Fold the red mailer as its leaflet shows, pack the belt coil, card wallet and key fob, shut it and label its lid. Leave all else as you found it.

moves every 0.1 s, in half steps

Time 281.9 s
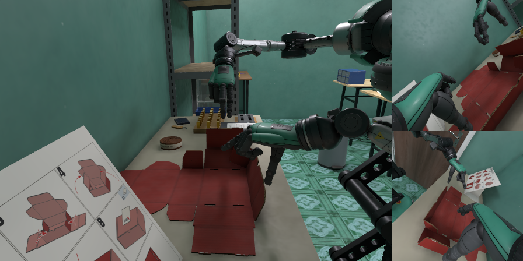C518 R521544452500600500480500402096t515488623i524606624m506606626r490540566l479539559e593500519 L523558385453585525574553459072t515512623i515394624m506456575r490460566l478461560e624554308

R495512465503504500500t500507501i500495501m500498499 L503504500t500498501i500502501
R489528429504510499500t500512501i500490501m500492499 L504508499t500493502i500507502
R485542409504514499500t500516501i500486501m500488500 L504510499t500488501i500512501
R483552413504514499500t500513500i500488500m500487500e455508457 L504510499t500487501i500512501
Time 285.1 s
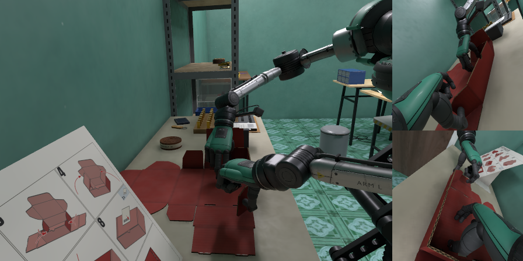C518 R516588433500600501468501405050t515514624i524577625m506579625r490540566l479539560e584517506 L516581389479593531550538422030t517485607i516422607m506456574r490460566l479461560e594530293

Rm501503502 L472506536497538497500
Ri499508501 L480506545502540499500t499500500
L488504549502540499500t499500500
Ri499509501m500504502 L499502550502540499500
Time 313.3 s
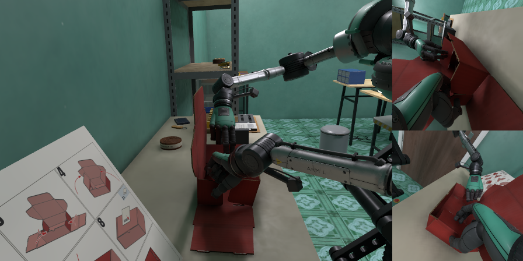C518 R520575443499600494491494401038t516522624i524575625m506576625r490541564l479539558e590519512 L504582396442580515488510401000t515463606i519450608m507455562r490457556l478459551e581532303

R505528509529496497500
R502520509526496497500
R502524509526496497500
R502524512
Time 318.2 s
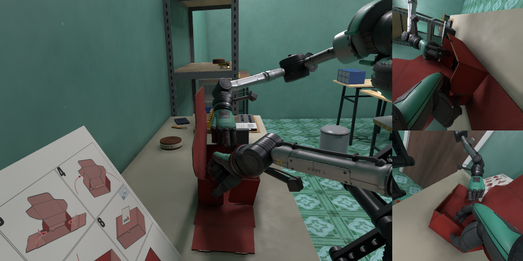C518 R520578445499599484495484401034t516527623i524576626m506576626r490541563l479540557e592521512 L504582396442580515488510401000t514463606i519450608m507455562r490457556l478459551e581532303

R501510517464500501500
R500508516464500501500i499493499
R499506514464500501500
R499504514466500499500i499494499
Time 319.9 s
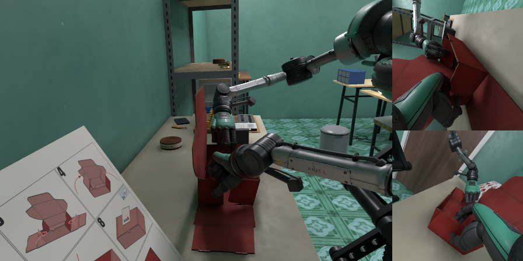C518 R520578445498596473496473404031t516529623i524575626m507575625r490541562l479540556e594524512 L504582396442580515488510401000t514463606i519450608m507455562r490457556l478459551e581533303

R501520504526500497500l500500501
R501518502532500497500
R501516502532500497500
R500516503532502497500
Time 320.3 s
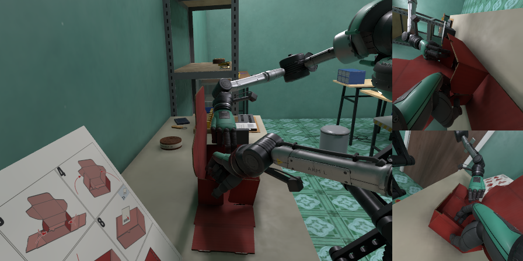C518 R520578445499599490496490401032t516527624i524574625m507574625r490541563l479540557e591520512 L504582396442580515488510401000t514463606i519450608m507455562r490457556l478459551e581533303

R500516503533500496500
R500514503533500496500
R500516503532500497500
R501516507
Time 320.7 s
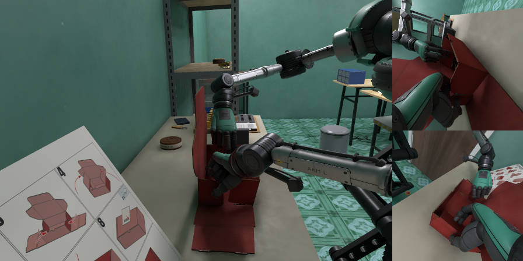C518 R520577444500600509495509401033t515524624i524573625m507573625r490541563l479540557e587517509 L504582396442580515488510401000t514463606i519450608m507455562r490457556l478459551e581533303

R500518510512500498500
hold
hold
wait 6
R500520513504500499500
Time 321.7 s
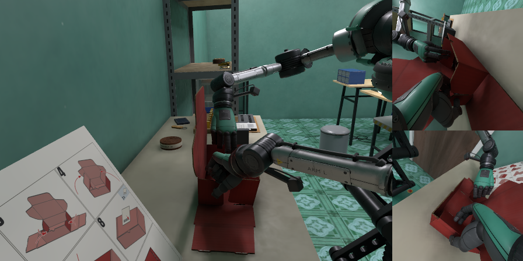C518 R520576444500599511495511401034t515524624i524573625m507573625r490541563l479540557e586516509 L504582396442580515488510401000t514463606i519450608m507455562r490457556l478459551e581533303

R501518517492500499500
R502518522476500499500e525512518
R502516522469500500500
R501514520467500501500
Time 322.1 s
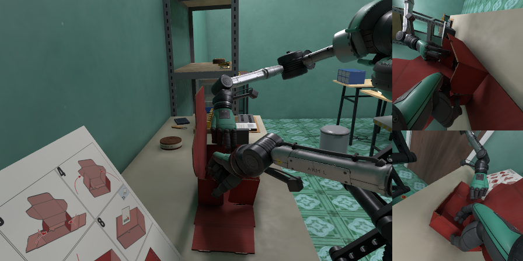C518 R520577445499600494495494400032t515527624i524574626m506575626r490541563l479540557e590519512 L504582396442580515488510401000t514463606i519450608m507455562r490457556l478459551e581532303

R501512517466500499500t500503499
R500508516466500499500
R500506516464500501500i500493499
R499506514464500501500
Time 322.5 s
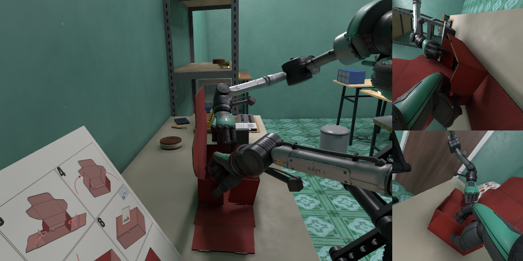C518 R521578446498595468496468405029t515529623i524574626m507573626r490541563l479540557e595525513 L504582396442580515488510401000t514463606i519450608m507455562r490457556l478459551e581532303

R497506513464500501500
R499506511472500500500i499494499
R499506508494500499500t500502500i499493499m499496499
R498508504520500499500t501504500e495480509
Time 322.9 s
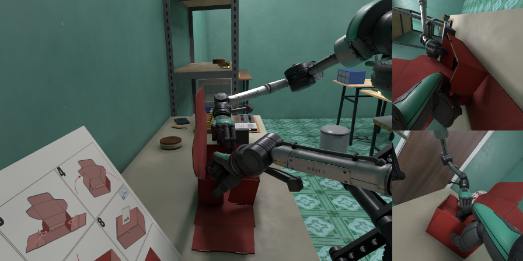C518 R521578446498588452496452412028t515529623i524572626m506572625r490541563l479540557e597529511 L504582397442580515488510401000t514463606i519450608m507455562r490457556l478459551e581532303

R498512501530500499500i499492499m500495499l500500499e489472512
R498516501530500499500t501505499r500500499
R500524503527500498500t500506498i499491498
R500528503524500498500m500495498
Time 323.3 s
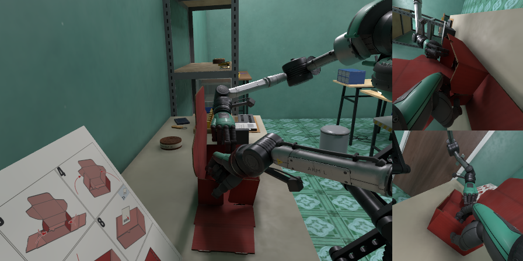C518 R521578446498594467496467406027t516530624i524572626m507571625r490541562l478540556e595524513 L504582396442580515488510401000t514463606i519450608m507455562r490457556l478459551e581533303

Rt500507498i499492498
R501528507
hold
hold
R501520504506502498500t500505499i500494500m500495500 L502520499t505481488i504518486
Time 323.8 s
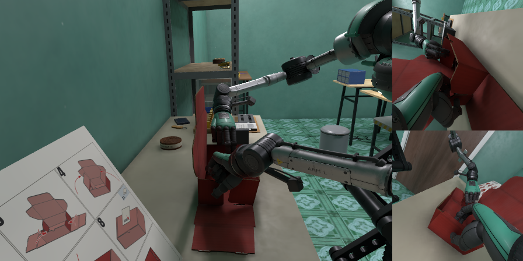C518 R520578446498596473496473404027t516530623i523572625m507572624r490541562l478540556e594524513 L504582396442580515488510401000t514463606i519450608m507455562r490457556l478459551e581533303

R501516502506504498500t500502500i500498500m500498500 L502514499t502493497i501507496
R500510500506506498500t500499500i500501500m500501500 L502510499t500501500i500499500
R500504497t500499500i500501500 L504502499t500502500
R501498494504504499500t500499500i500501500m500502500 L517478496t500502500i499498500
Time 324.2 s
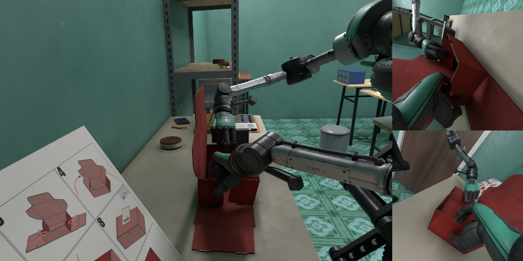C518 R520578445498597475492475404031t516528624i524574625m507574624r490541562l478540556e595523513 L505582396443581515488509401000t514464606i520449608m507455563r490457556l478459551e581532302

R501492494503506500500t500499500i500501500 L529448494500498500500t500502500i499498501
R501488494 L535432492503496497500t501505500i499493500m500500501r500501501l500501501e513464469
R501486494500504500500m500501500 L536434491506492492500t502510501i499487499m500501506r500500503l501502503
R499492496t501502499 L522456489512486483500t502508501i499488499r500501504l501502505
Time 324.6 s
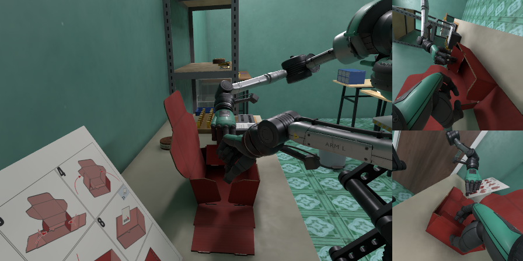C518 R520576444497597476490476404036t516525624i524576625m507576624r490541562l478540556e595522514 L511571395443581515490511401004t514468606i519444608m507456564r490457557l478459552e584526296

Rt501503499i499499500 L507484489515482477500t502502500i499493500m500500506r500503504
L498496488518478475500m500500506r500502505
R500500500t500504499 L497498490518478475500r500500504l500500502
Rm500498499 L500498490518478475500t501499500r500500504
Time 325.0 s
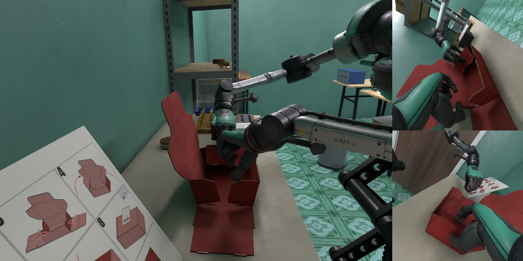C518 R520576444497597476489475404036t516525623i523576625m507577624r490541562l478540556e595522514 L514567393457589518509524403012t517472607i518434608m507457573r490460563l479461556e586525294

Ri500498499 L498498488519478476500l500500502
Rt501504499 L500498487519478476500m500500501
L500498487518478475500r500500501l500500502
L500498490518478475500
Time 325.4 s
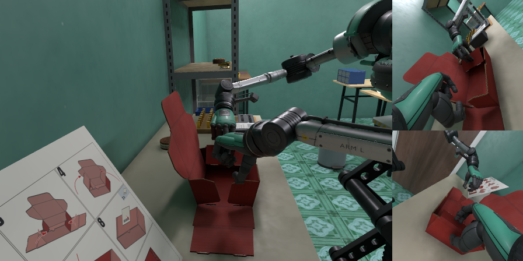C518 R520576444497597476489475404034t516526623i523575624m507576624r490541562l478540556e595522514 L514567390471592525530534411011t517472607i518434608m507457574r490460566l478461559e588524292

Rt500504499m499498500 L500498490517478476500
Ri500499500 L500500487517478476500
L500500487518478475500
Rt500504500 L500498487519478476500
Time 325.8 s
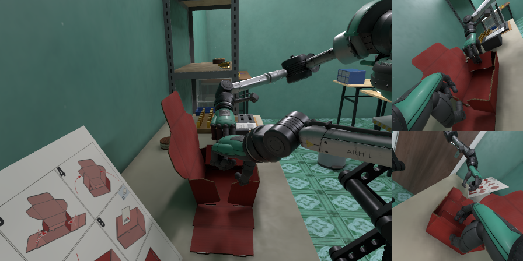C518 R520576444497597476489475404034t516526623i523575624m506576624r490541562l478540556e595522514 L514566388484593534551537422011t517472607i517434608m507457574r490460566l478461559e590524291

L500498487519478476500
Ri501499501 L500500487518478475500
Rt501504499m501498500 L500500487517478476500
L498498488517478476500
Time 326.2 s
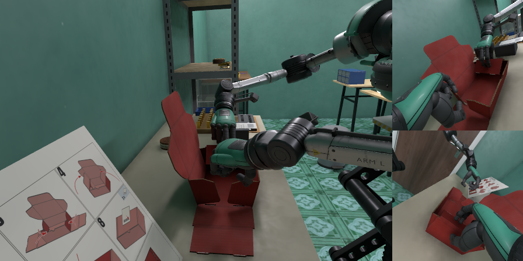C518 R520576444497597476489475404034t516527624i524575625m506576624r490541562l478540556e595522514 L515566386494589544569535437011t517472607i517434608m507457574r490460566l478461559e592523289

L500500487518478475500
Rt500504499m500497500 L500502487518478475500
L501500489519478476500
Ri499499499 L501498489519478476500
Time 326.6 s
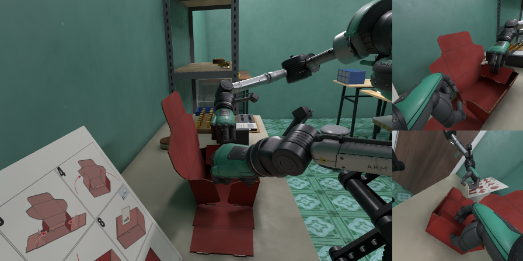C518 R520575444497597475489475404033t517527623i524575625m507575624r490541562l478540556e595522514 L515566384502583556584528455011t517472607i517434608m507457574r490460566l478461559e595522288

L503500487517478476500
L503500487517478476500
L500500487518478475500
Rt499504499 L501500486518478475500
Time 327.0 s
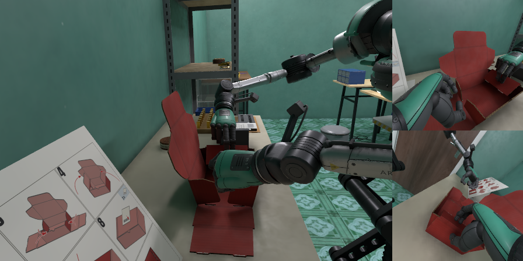C518 R520576444497597475489475404033t516527623i523575624m507575625r490541562l478540556e595522514 L515565382507573568595516472011t517472607i518434608m507457574r490460566l478461559e597520286

Ri500499500 L501500486518478478500
L501500489518480478500
L502502490516482479500
Rm500497499 L502500493510488487500
